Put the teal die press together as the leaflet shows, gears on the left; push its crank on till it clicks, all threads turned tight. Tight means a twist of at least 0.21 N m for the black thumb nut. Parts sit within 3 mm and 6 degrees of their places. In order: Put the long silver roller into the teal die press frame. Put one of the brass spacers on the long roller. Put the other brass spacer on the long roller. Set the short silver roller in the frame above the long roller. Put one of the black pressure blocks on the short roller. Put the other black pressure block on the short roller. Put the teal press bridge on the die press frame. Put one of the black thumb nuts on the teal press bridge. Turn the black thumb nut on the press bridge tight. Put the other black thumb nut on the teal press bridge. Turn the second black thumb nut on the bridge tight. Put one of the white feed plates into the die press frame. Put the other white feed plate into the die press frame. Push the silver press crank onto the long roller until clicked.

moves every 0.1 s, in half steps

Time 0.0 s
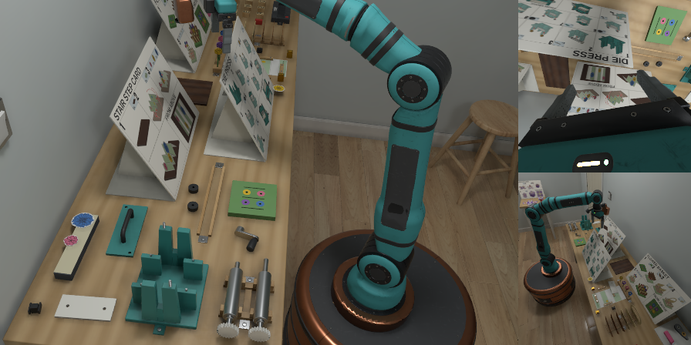C542 R489660562500600500529500404110

R502498499
R502498499 E497510
E489533
E479560
E474575
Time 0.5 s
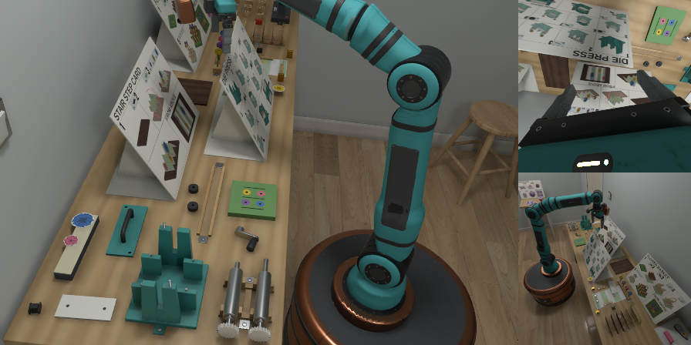C542 R489661562500600500529500404110

E477568
hold
hold
hold
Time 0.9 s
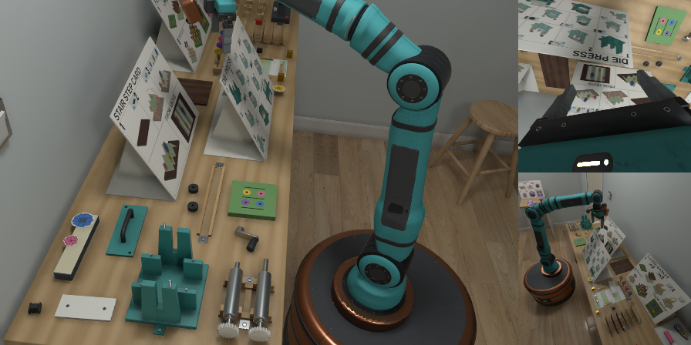C542 R489661562500600500529500404110

hold
hold
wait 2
R508508473502494507500
R512520445507488512500
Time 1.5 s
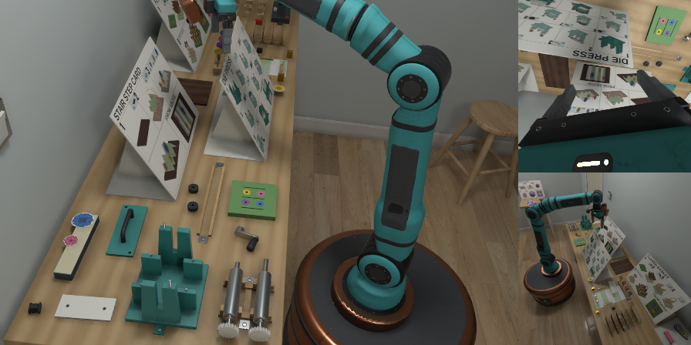C542 R488661561500600500529500404110

R519532412509480519500
R523538392511474525492
R524546381509470527500
R527548377508470527482
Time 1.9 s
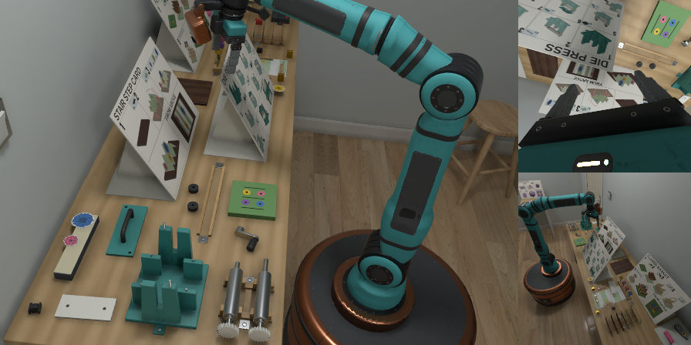C542 R491668545487599505541510410102

R526548376507470528500
R526548374504470527488
R526548372502470524500
R525548372500470523490
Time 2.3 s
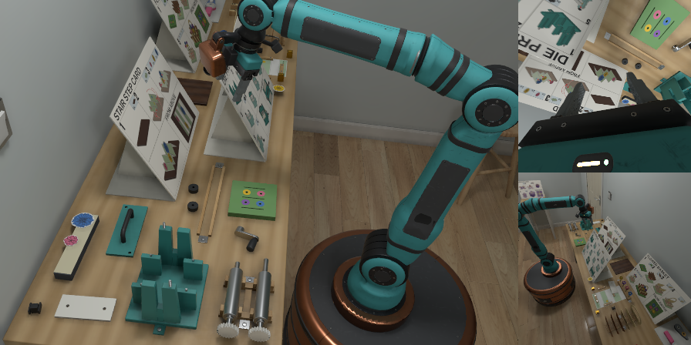C542 R495676524472596505554520419076

R526548371498470521500
R527548371499470519493
R530548371498468516500
R531548371495468512495
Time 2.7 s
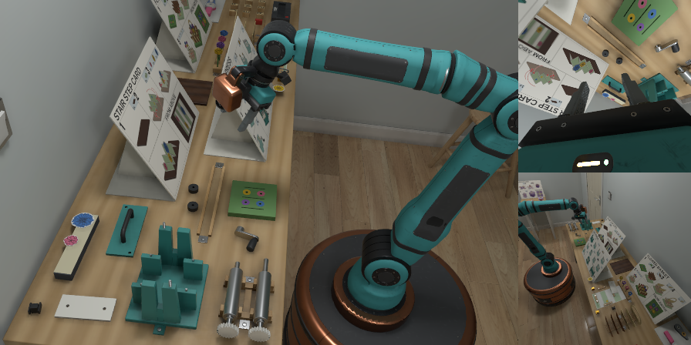C542 R500685502461592499565527429059

R530550373495468509500
R530550371493470504500
R531550371491468502500
R531550369490468501500
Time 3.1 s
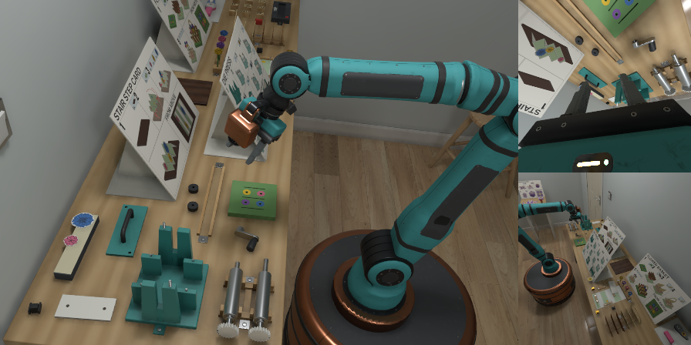C542 R504693483458591491575528440054

R532550369490468497500
R534550368489466495497
R537550369487466491500
R538550370486466487500
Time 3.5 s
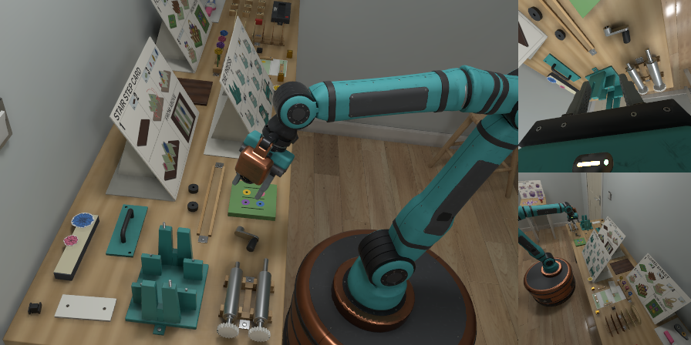C542 R510703458464590478586524455051

R536548369486466485500
R537550369485464483500
R538550370485464480500
R538552372486464479500
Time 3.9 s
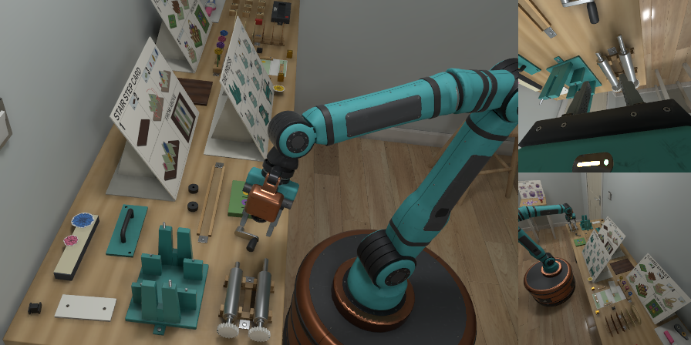C542 R516712436478591465595513472051

R536556379488468479500
R530562394490472482500
R522562423492480487500
R511556454
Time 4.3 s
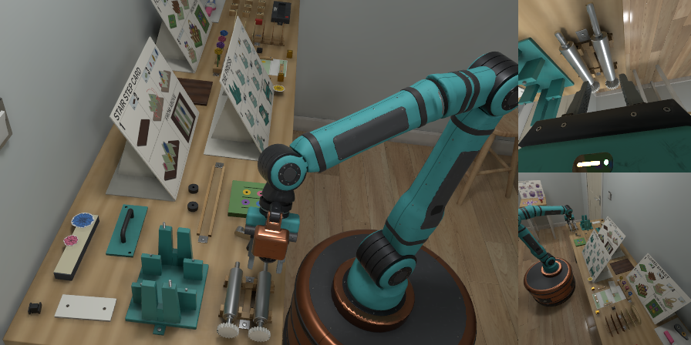C542 R521722418493590458599502488051

R506538479
hold
hold
hold
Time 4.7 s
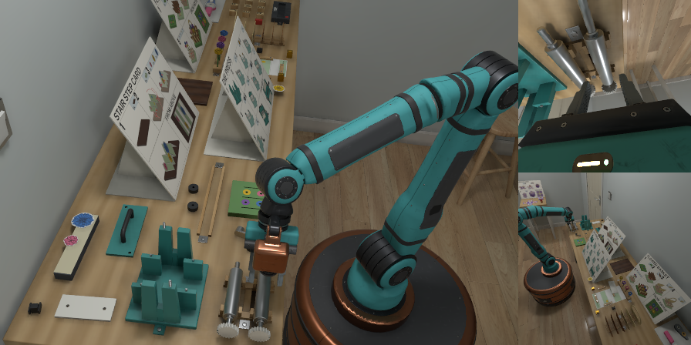C542 R521727415495590456599500490051

hold
hold
hold
hold
R502496502
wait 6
R500522496
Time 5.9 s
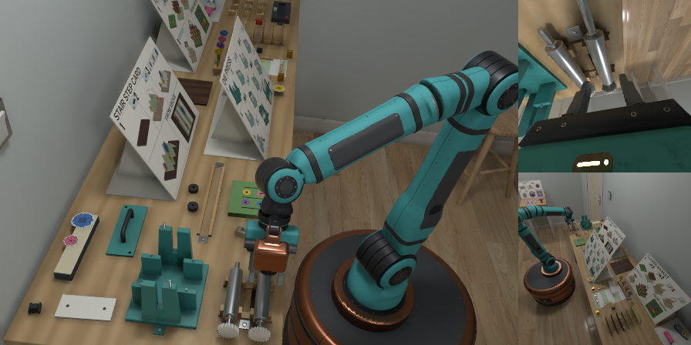C542 R521727415495590456599500490051

R499548490
R499564486500498498500
R499564486
R501556490
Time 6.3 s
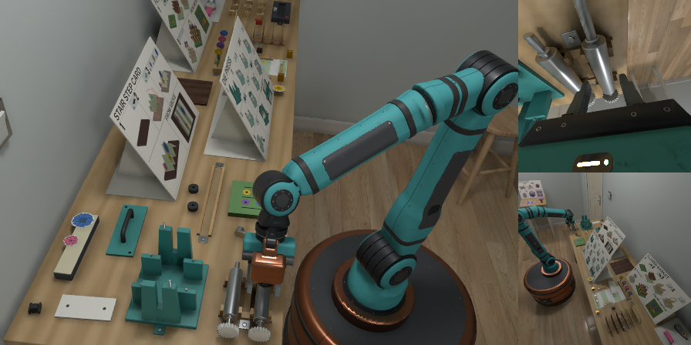C542 R521736413496590456600500491051

R501546492
R501530494
hold
hold
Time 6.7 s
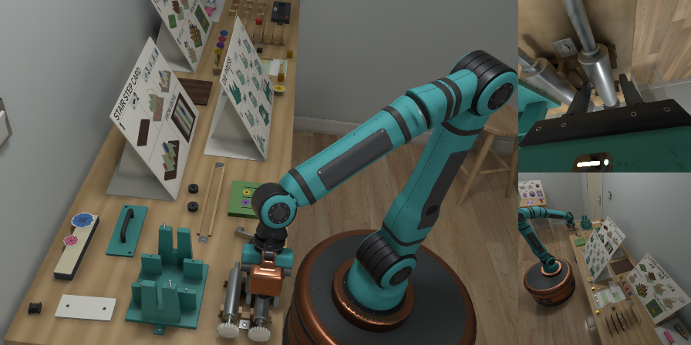C542 R521743412497590456600499491051

hold
R500498502500500502460
R500498502500500502460
R502498502500500500460
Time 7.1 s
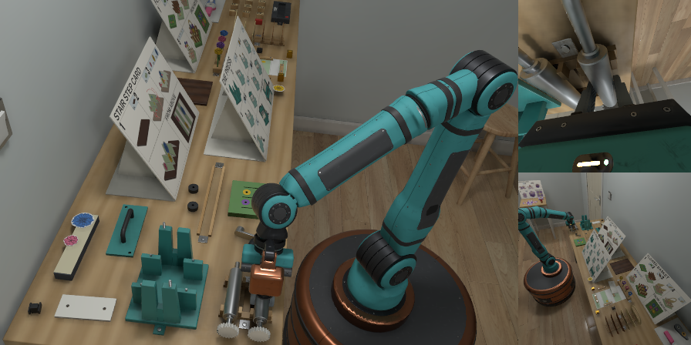C542 R521743412496590456600500491031

R502498500500500500490
R502498500500500500490
R502498500500500500490
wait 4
R502474502
R500448502
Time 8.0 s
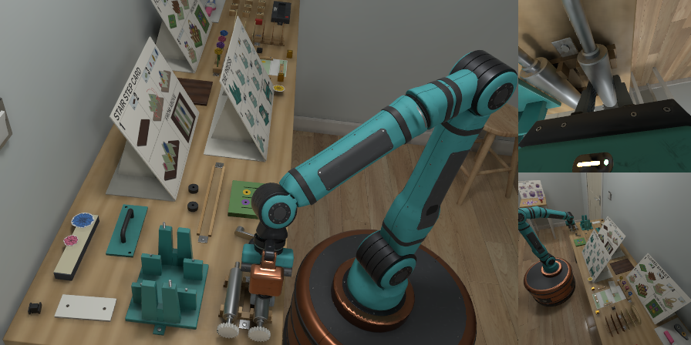C542 R521741412496590457600500491031

R492416503
R484394503
R472380505
R462374503
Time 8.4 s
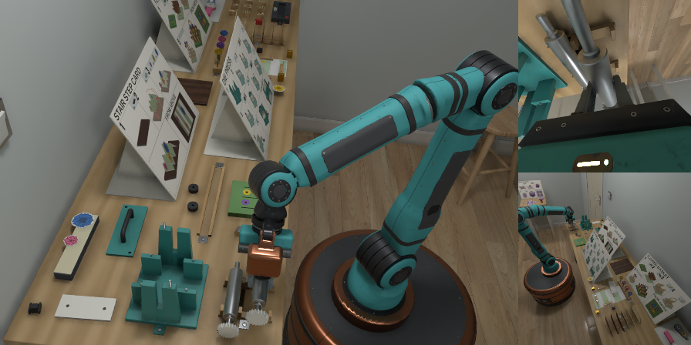C542 R518724412496590457600500491031

R450374505
R440380505
R422394509
R405414511
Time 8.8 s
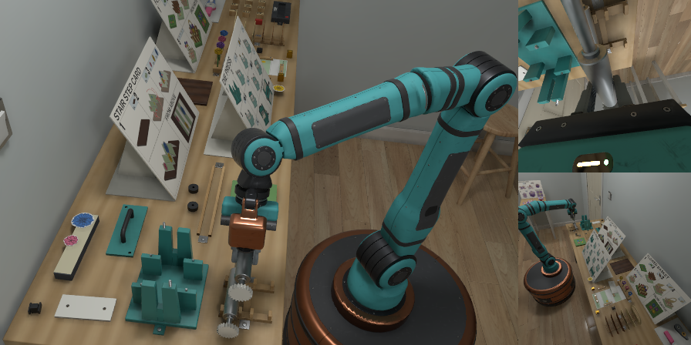C542 R509707413496590457600500491031

R387444512
R375470513
R371494514
R373508513
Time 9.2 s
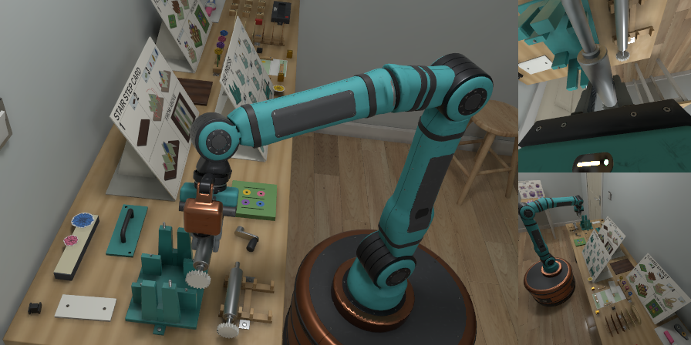C542 R485701415497590457600499491031

R381522513
R395534511
R426544509
R462546505
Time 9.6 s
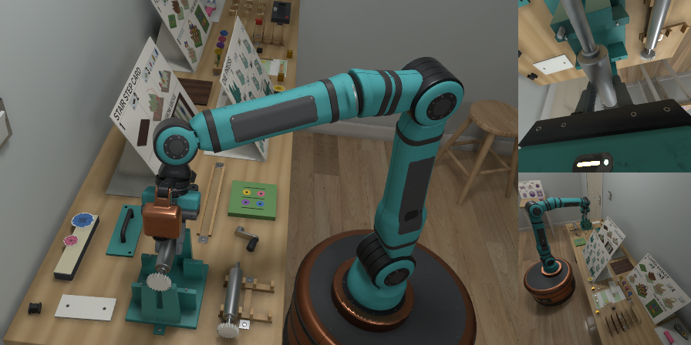C542 R468708417497590457600499491031

R488532503
R500514502
hold
hold
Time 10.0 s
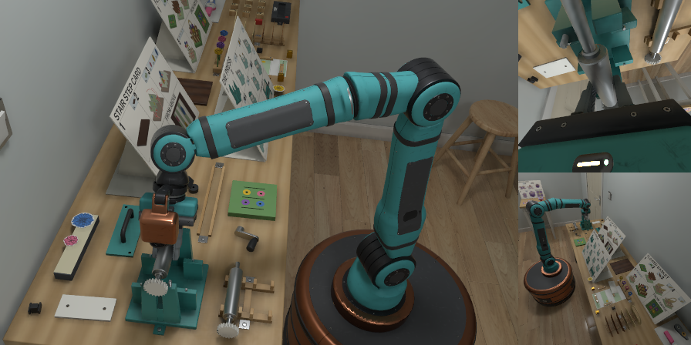C542 R468711417496590457600500491031

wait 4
R502502502
R504508502
R504514502498500500500
R502516502
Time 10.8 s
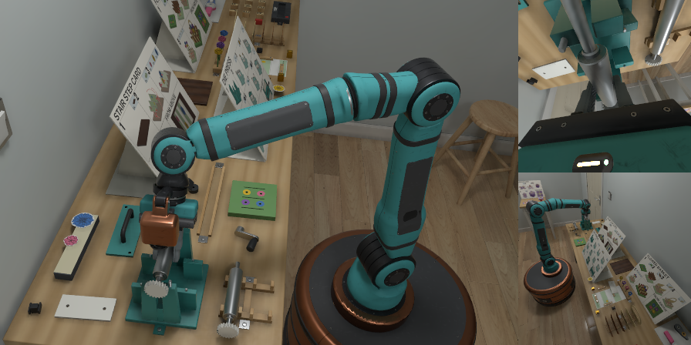C542 R468713417496590456600500491031

R502518502
R502522502
R502530502
R502540502
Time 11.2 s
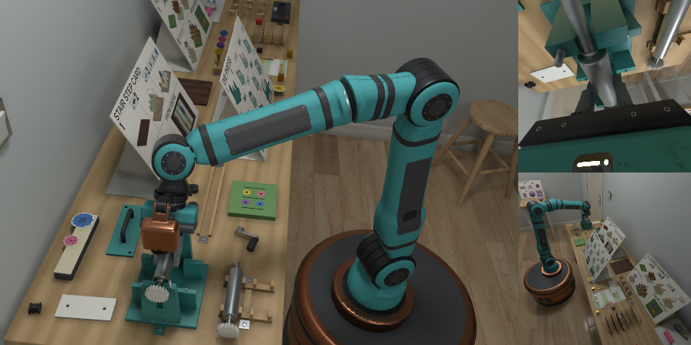C542 R468718417496590456600500491031

R502546502
R502548500
R502546500
R502546502
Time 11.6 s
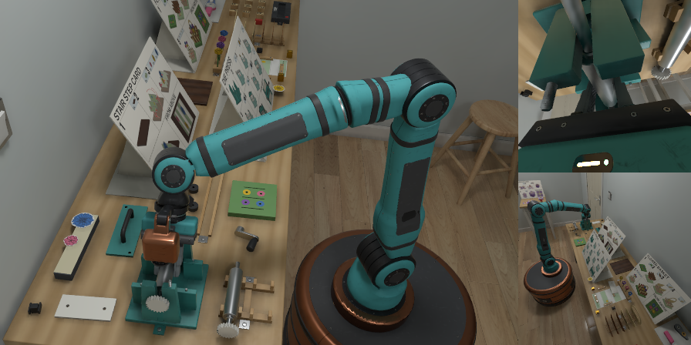C542 R468727417496590456600499491031

R502538502
R502528502
hold
hold
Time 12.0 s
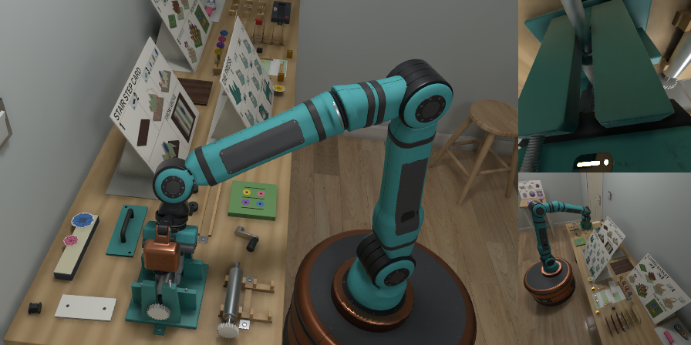C542 R468733417496590456600500491031

hold
hold
R502500500500500500510
R502500500500500500509
hold
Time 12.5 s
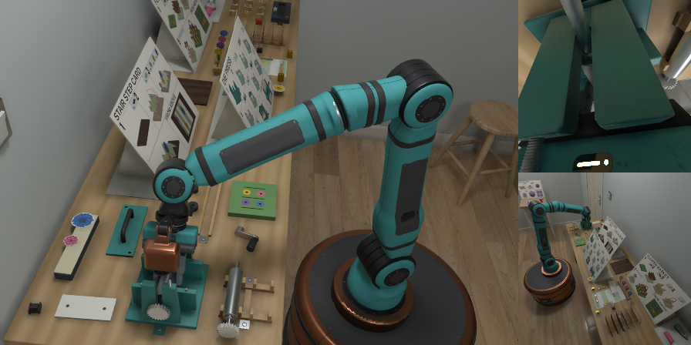C542 R468733417496590456600500491040

hold
hold
hold
R500474502
R500448502
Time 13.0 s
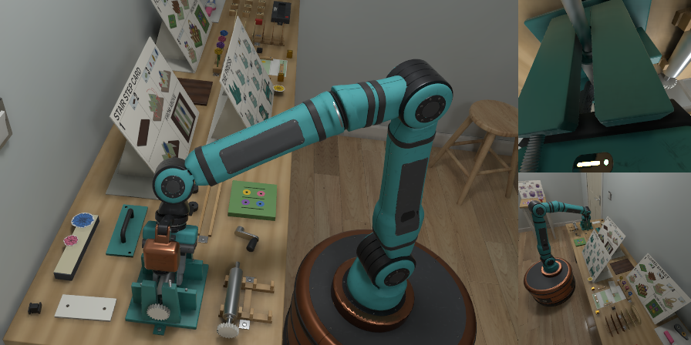C542 R468732417496590456600499491040

R502424502
R504416502
R507410505500502500500
R512408517500508500500
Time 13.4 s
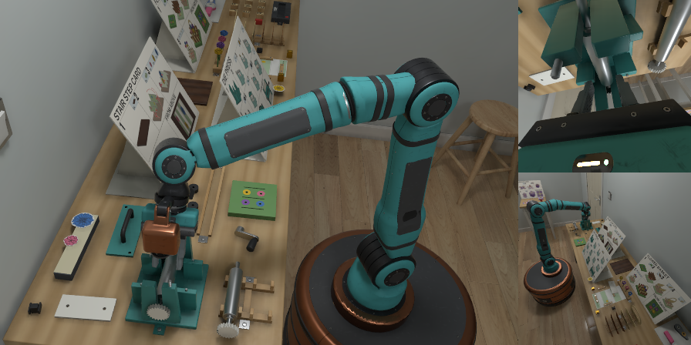C542 R468718418496590456600500490040

R524414540500518500500
R539424566500528500500
R554440590500536500500
R564456606500542500500
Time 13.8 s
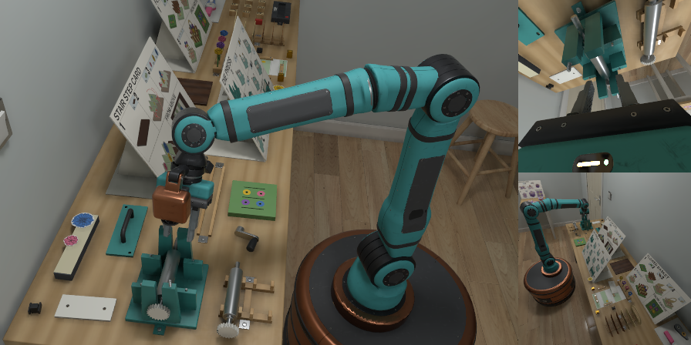C542 R473706427490590457597499477040

R566468614500546500500
R567472618500548500500
R565476619503550501500
R563478621503550501503
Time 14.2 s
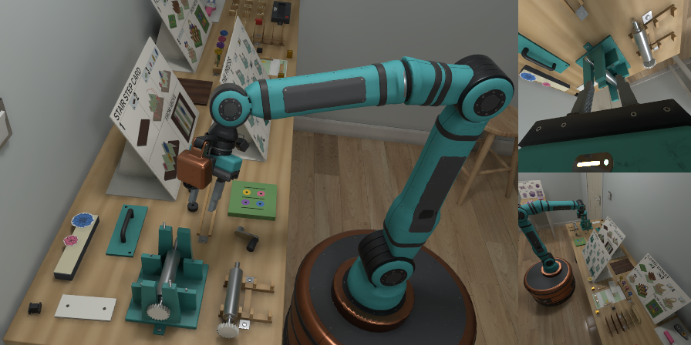C542 R486701449477589462585499448041

R558484621503550501500
R555486624500548500500
R551490625500548500500
R549494628501548499500
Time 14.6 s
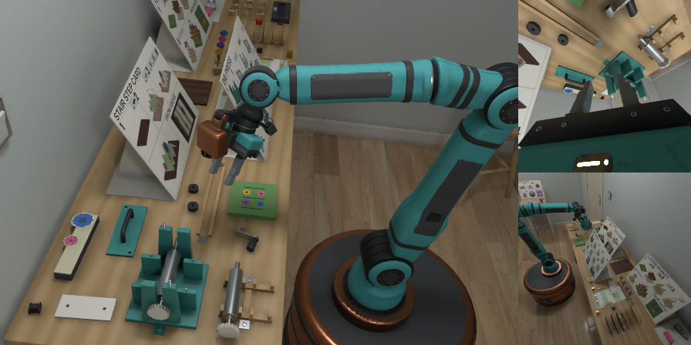C542 R494699467468589468570499428043

R545496628503550500500
R545500630503550500500
R542500629502550501500
R541504631503548499500
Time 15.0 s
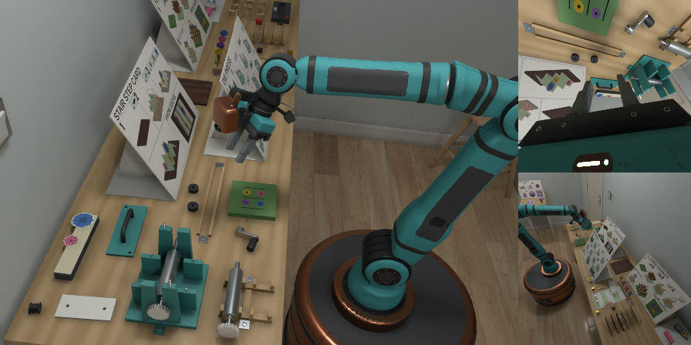C542 R502699491460589479543499410043

R541504632503548499500
R541504631503548499500
R542504632502550501500
R542504632502550501500
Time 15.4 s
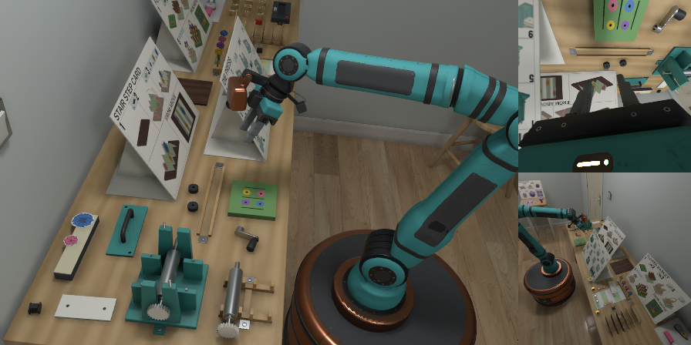C542 R509700513456589491516499401043

R542504633502550500500
R541504634502550498500
R542504635504550498500
R542504635504548498500
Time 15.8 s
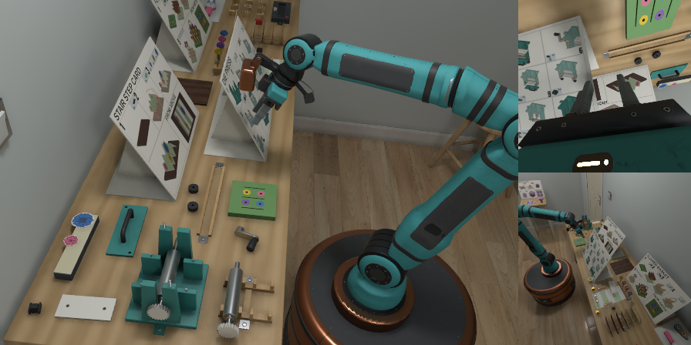C542 R515701536456589504487499401043

R542504635502548500500
R542504635502548500500
R543504634502550500500
R545504633502550499500
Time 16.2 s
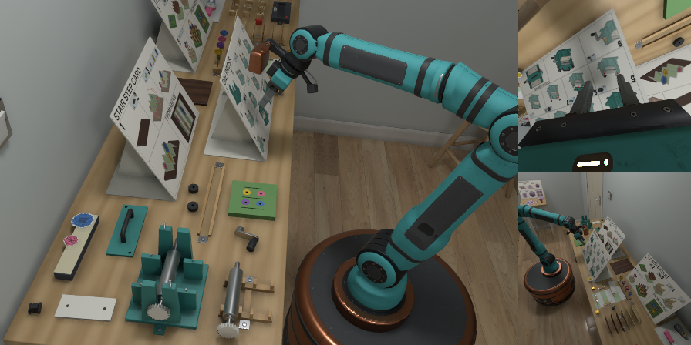C542 R523701558459589517460499408043

R545506633502550499500
R546506633504550498500
R544506634503550498500
R543508635503548498500
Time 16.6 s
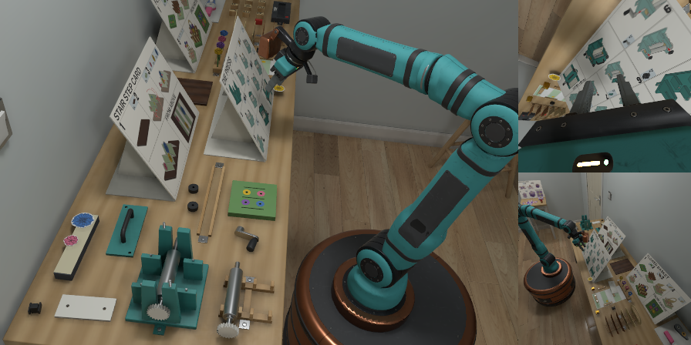C542 R529702577464589527438499421043

R542510635502548499500
R538514635501550499500
R536514635503550500500
R533518635503550500500
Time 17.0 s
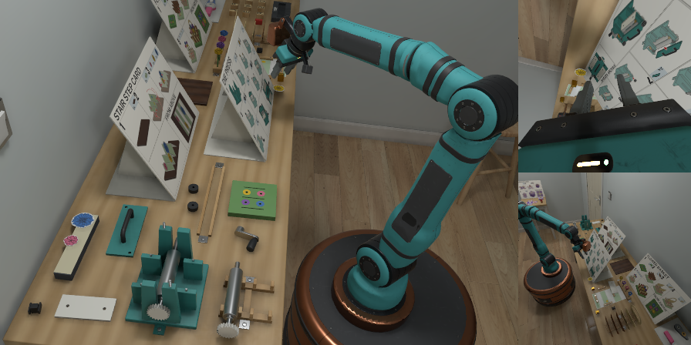C542 R536705603475590537417499445043

R530522637503548500500
R527526636501548498500
R523530638501550498500
R519534637503550499500
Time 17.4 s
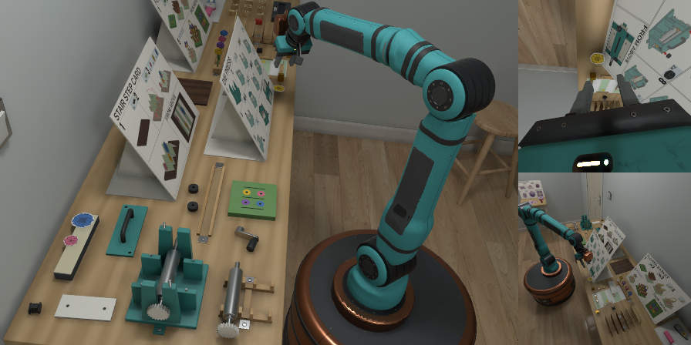C542 R541710626487590542404499471043

R518536637503550499500
R516538637502548499500
R514546629502544498500
R513554616502538498500
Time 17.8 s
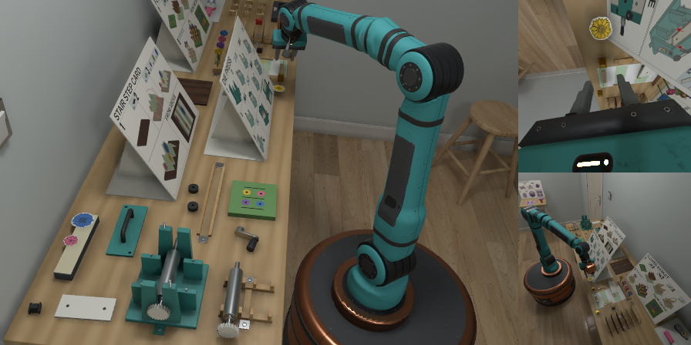C542 R543717648499589545400500498043

R508560582502526500500
R504556550502514500500
R503538522502506500500
hold
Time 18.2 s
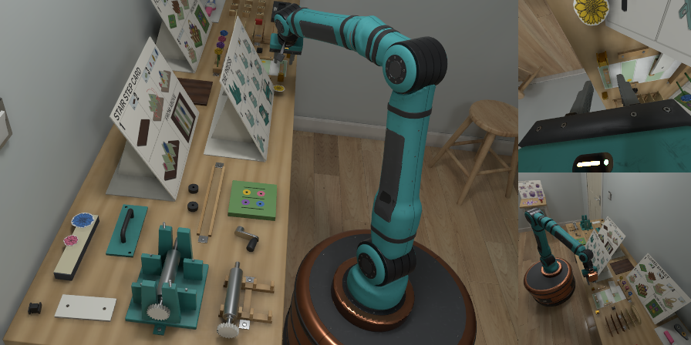C542 R544725657503589545400500507043

R502504502
hold
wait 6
R504496498
hold
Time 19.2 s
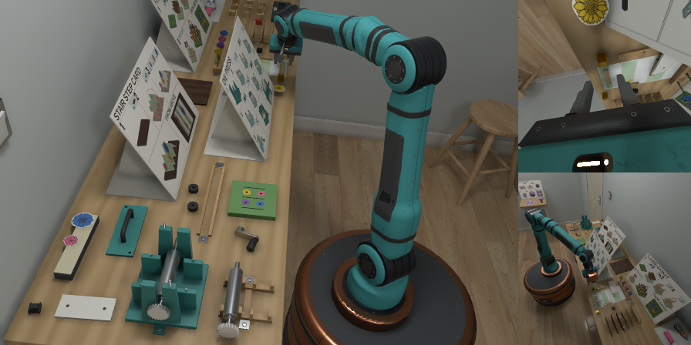C542 R544726657503589545400500507043

hold
hold
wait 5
R500522502
R500546506500498500500
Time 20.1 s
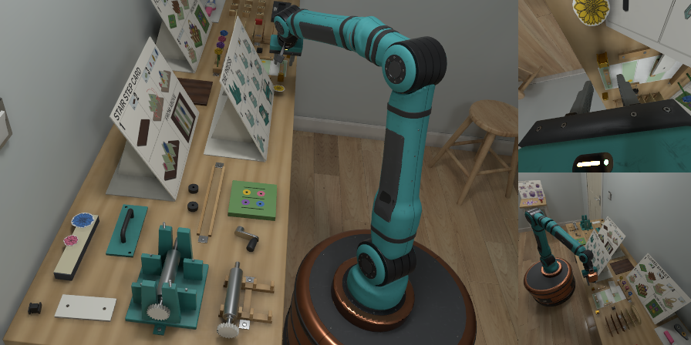C542 R544727657503589545400500507043

R499562510
R501562510
R503552510
R502544508
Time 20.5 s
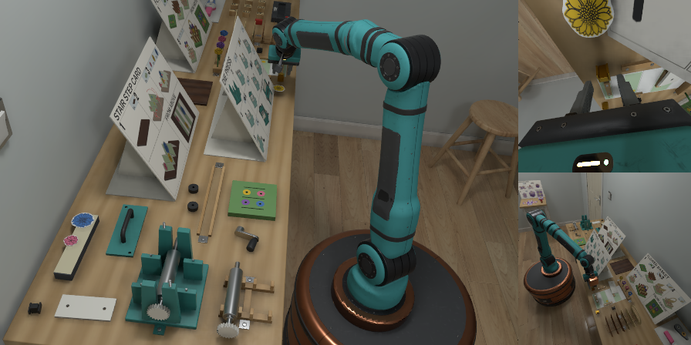C542 R544738659503589545400500506043

R502528504
R502514502
hold
hold
hold
